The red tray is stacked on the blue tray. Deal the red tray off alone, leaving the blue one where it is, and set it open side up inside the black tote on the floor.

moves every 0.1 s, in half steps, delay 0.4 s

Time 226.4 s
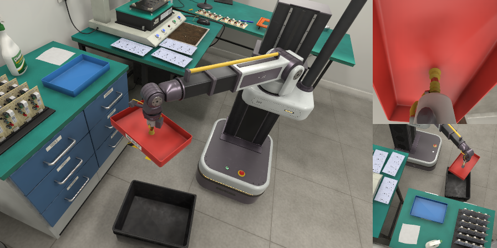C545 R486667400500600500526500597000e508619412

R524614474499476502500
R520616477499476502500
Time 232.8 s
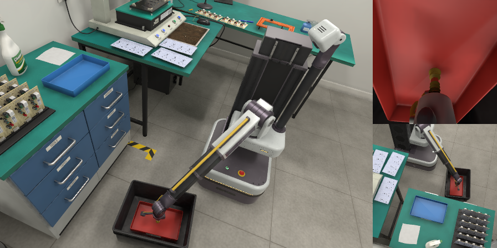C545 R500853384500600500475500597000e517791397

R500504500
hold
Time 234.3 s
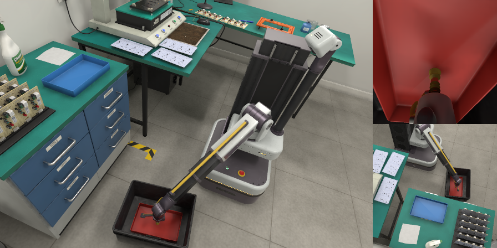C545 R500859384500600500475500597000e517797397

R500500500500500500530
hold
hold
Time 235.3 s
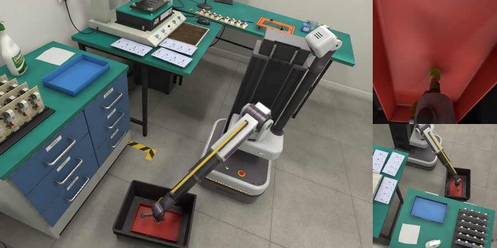C545 R500859384500600500475500597040e517797397

R500392500
R500386500494500508500
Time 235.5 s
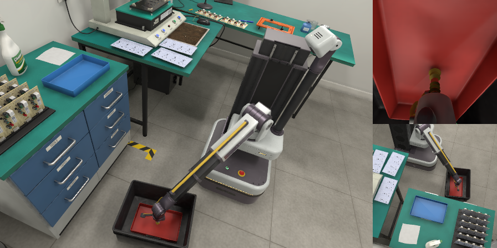C545 R500855384500600500475500597040e517793397

R500388500485500517500
R500396500479500525500
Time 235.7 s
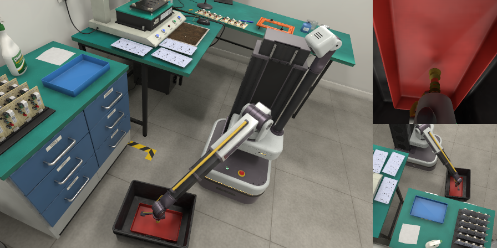C545 R500848384500600500475500597040e517785397

R500404500477500529500
R500414500476500531500
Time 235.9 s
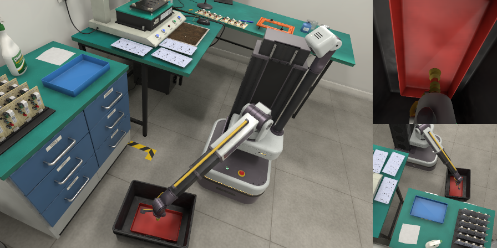C545 R500840384500600500475500597040e517780397

R500418500475500532500
R500422500475500532500
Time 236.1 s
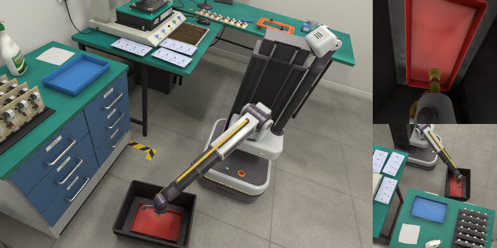C545 R500829384495600496475502597040e520770399

R500420500475500532500
R500418500476500531500
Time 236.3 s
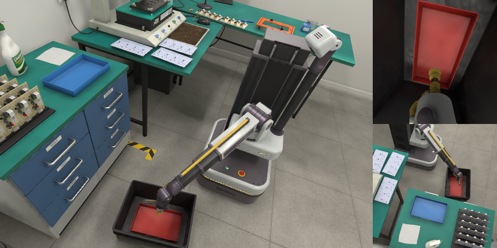C545 R500819384485598489475507596040e525762403

R500420500478500527500
R500426500483500521500
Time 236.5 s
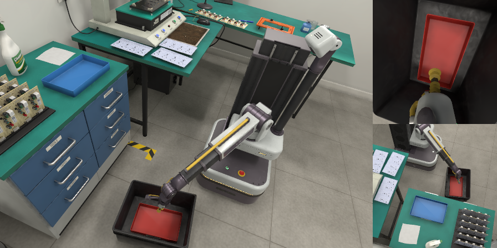C545 R500811384475595481474512596040e530756407

R500438500486500515500
R500460500491500509500
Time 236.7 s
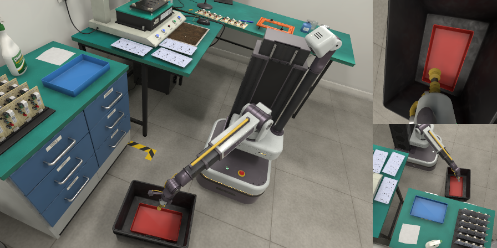C545 R500803384465590473472517594040e535751411

hold
hold
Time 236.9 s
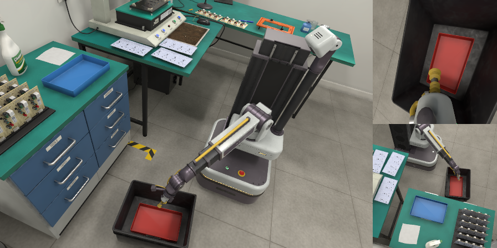C545 R500795384457584467470521593040e539747414

hold
R500500500
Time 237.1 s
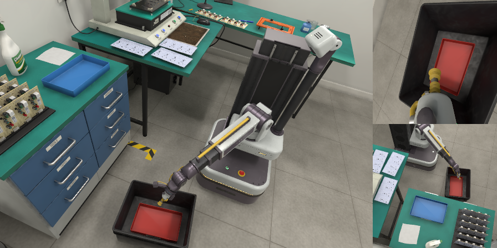C545 R500789384452580463469524592040e542743416

hold
hold
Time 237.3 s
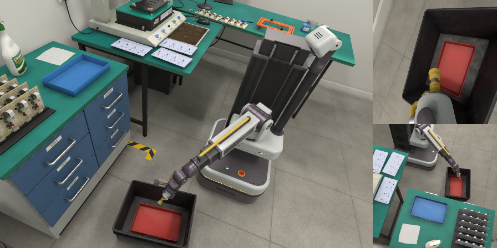C545 R500786384451578461468525591040e542741417

hold
hold
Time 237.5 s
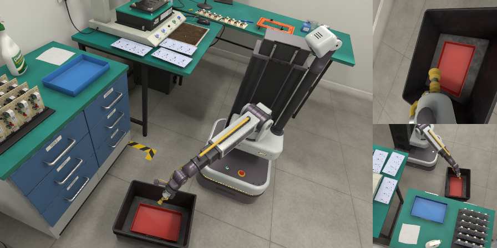C545 R500786384451578461468525591040e542741417

hold
hold
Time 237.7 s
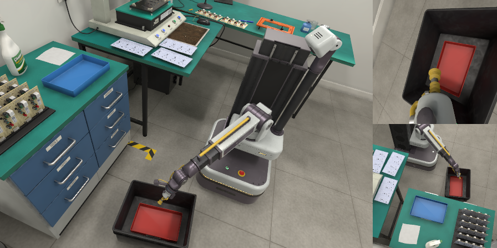C545 R500786384451578461468525591040e542741417

hold
hold
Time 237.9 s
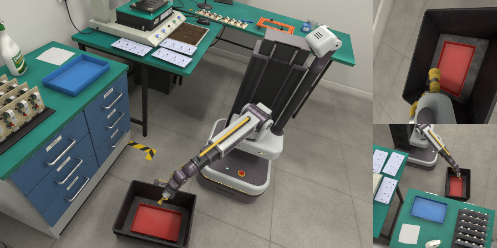C545 R500786384451578461468525591040e542741417

hold
hold
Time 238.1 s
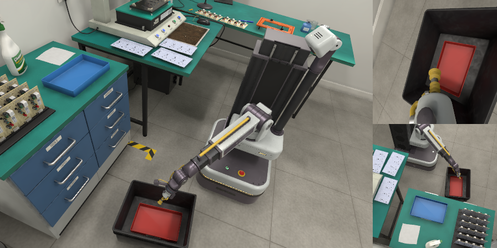C545 R500786384451578461468525591040e542741417

done
